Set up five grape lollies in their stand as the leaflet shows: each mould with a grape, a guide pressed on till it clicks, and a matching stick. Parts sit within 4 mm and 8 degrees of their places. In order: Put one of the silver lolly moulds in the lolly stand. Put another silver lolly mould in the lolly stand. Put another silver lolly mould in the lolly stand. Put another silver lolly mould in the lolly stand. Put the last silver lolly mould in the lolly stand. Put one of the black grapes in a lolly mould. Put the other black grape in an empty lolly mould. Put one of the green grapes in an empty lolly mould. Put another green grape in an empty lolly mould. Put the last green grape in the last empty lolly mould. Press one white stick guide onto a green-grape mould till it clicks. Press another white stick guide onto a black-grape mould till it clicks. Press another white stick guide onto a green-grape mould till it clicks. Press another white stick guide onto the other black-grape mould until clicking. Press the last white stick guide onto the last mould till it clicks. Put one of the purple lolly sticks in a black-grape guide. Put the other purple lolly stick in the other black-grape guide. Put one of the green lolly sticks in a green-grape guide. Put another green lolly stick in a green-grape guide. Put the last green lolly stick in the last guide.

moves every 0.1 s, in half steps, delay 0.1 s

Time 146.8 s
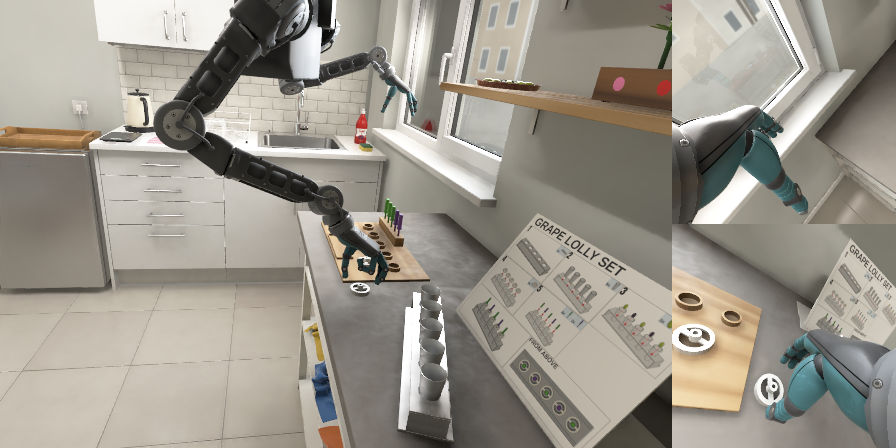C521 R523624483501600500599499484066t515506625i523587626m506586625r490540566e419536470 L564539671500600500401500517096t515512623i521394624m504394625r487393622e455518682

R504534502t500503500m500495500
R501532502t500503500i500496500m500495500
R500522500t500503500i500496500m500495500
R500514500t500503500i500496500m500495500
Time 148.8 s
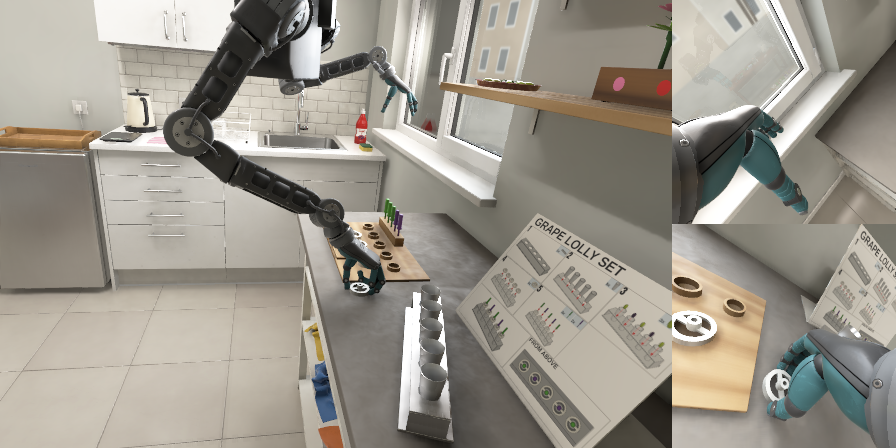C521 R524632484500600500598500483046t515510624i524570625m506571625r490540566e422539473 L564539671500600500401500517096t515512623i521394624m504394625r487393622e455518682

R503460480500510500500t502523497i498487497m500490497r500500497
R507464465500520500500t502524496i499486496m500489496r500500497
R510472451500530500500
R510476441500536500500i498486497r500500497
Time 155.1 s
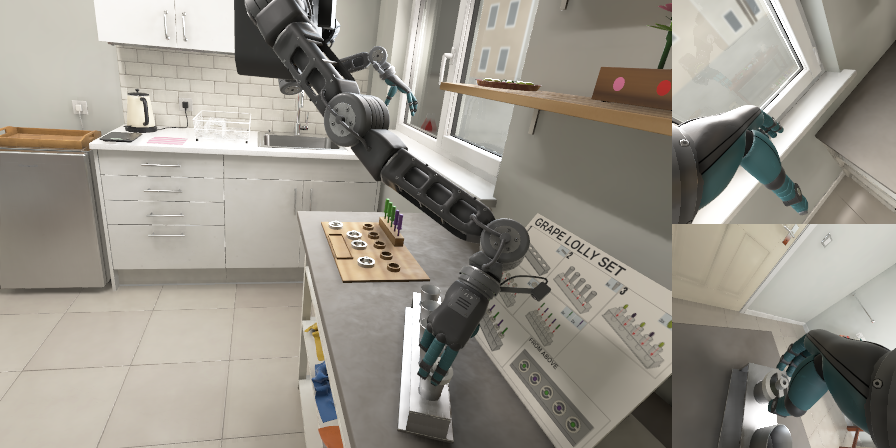C521 R546608384481598512438498422042t515513624i525570626m506570626r490543556e509524455 L564539671500600500401500517096t515512623i521394624m504394625r487393622e455518682

R493506505487500485500
R497506502486500483500
R500504500491500487500
R499502498495500493500
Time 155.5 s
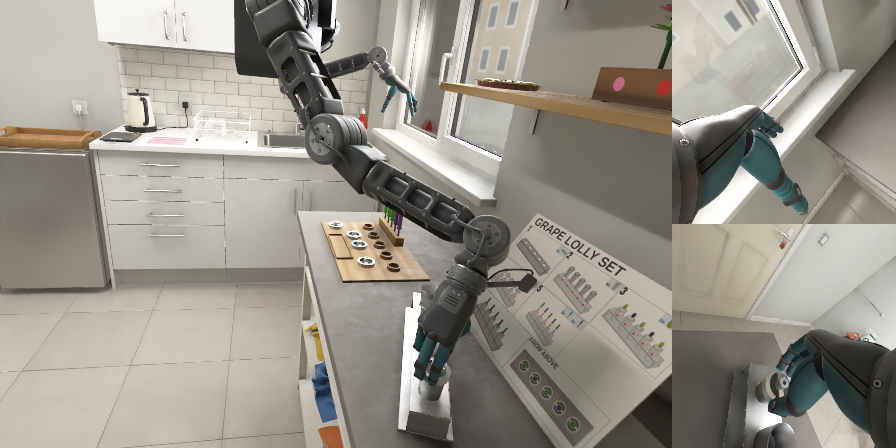C521 R545610385493600502438498422042t515513624i525570626m506570626r490543556e498536461 L564539671500600500401500517096t515512623i521394624m504394625r487393622e455518682

R502502499
hold
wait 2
R500504500
R500510500
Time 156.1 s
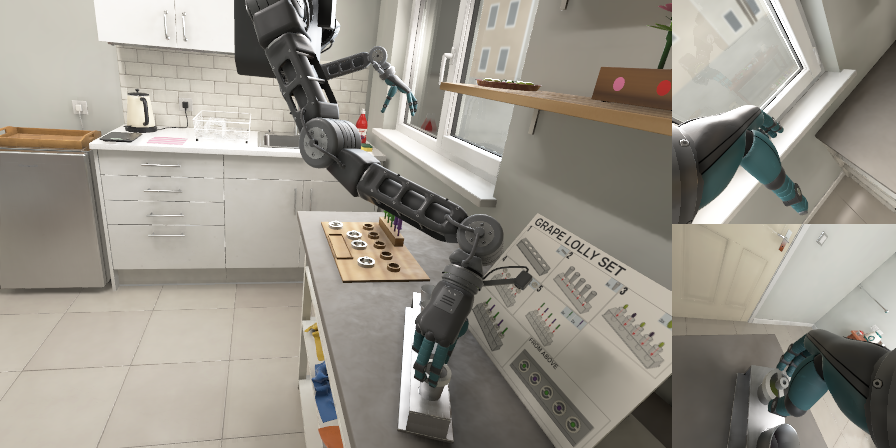C521 R545610384495600501438498422042t515513624i525570626m506570626r490543556e497536461 L564539671500600500401500517096t515512623i521394624m504394625r487393622e455518682

R500514503
R500514503
R499516506
R499516506
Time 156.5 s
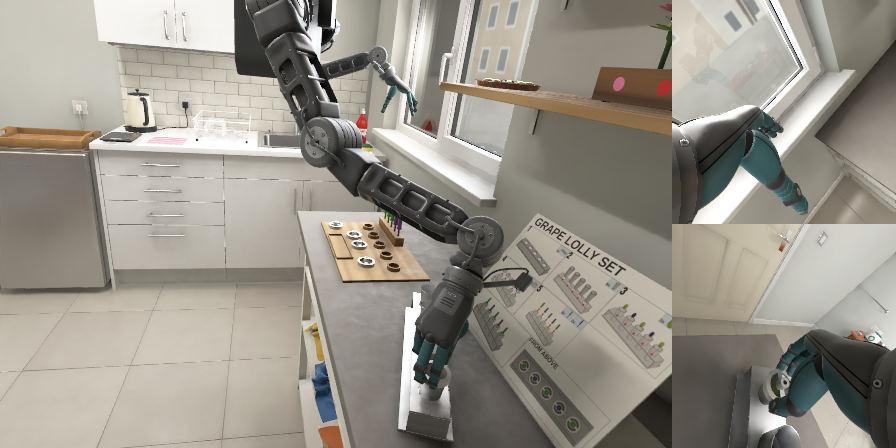C521 R545610384495600501438497422042t514513624i525569626m506570625r490543556e498536461 L564539671500600500401500517096t515512623i521394624m504394625r487393622e455518682

Rt506537490
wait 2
R499506506t503520497i498490497m500491497
R499510506t499500500i500499500m500499500
R499508506t500498500i500502500m500502500
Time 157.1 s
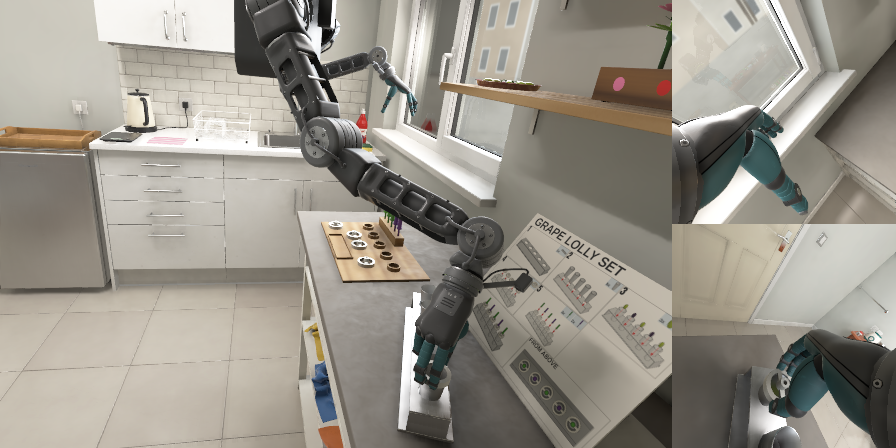C521 R545610384495600501438497422043t514512624i524570626m506570625r490543556e498536461 L564539671500600500401500517096t515512623i521394624m504394625r487393622e455518682

R501504504t500497500i500504500m500504500
R499500506t501493500i500514500m500512500r500499502
R498494501t501487499i500521499m500522499r500498506
R498480501t501494500i499516499m500516500r500497507
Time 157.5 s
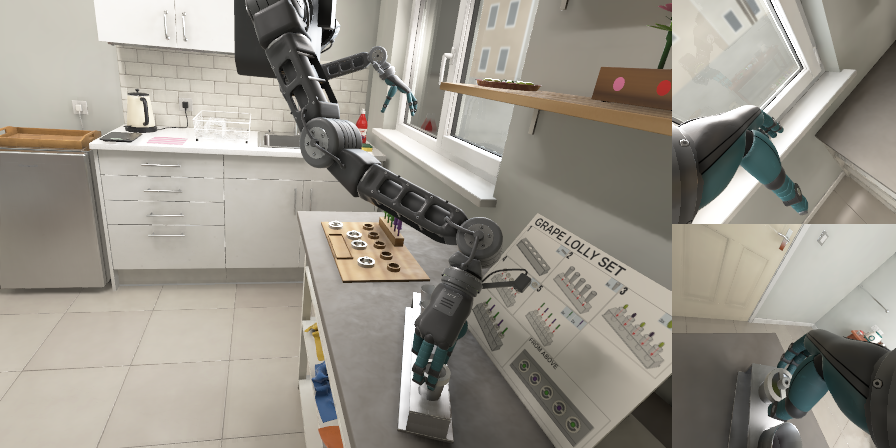C521 R545611385495600501438498422054t513507624i524576626m506576625r490543556e497536461 L564539671500600500401500517096t515512623i521394624m504394625r487393622e455518682

R499468508500496500500t501500500i499507499m500507500r500498506
R497466531499488498500r500500504
R493474559500482500500r500500503
R489488586502474499500t500501500
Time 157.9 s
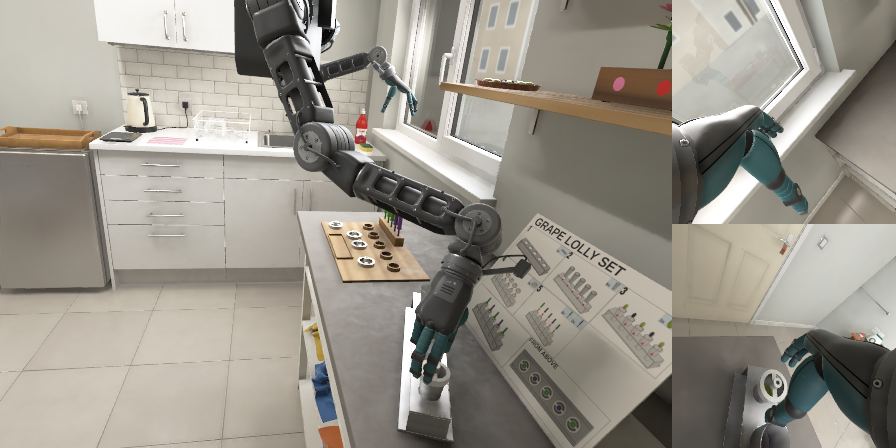C521 R545605387495600501441498419074t515502624i524591625m506591625r490540564e493540464 L564539671500600500401500517096t515512623i521394624m504394625r487393622e455518682

R488498601502466499500r500500501
R485506611502464499500e403536546
R487512614502464499500e401524530
R488514611502464499500e404512516
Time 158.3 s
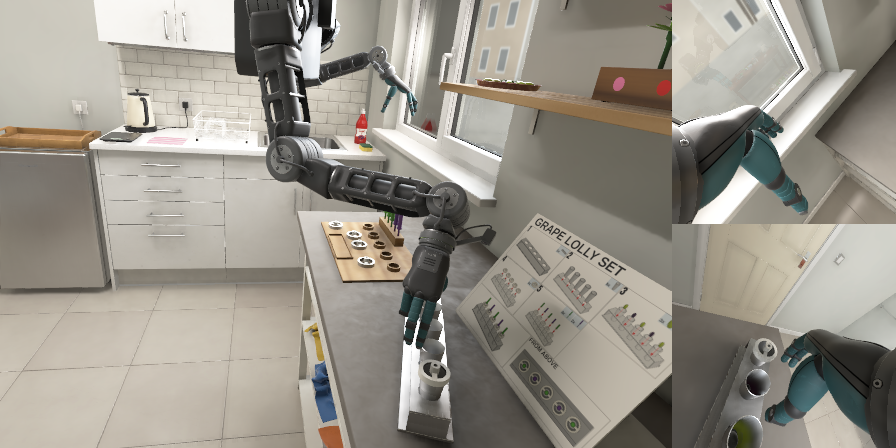C521 R542604407496600500460499408073t515503624i524591625m506591625r490540566e476550476 L564539671500600500401500517096t515512623i521394624m504394625r487393622e455518682

R489516613502462499500e413508519
R486514612502464499500e422504525
R486514612502464499500e428500519
R488514611502464499500e434496514
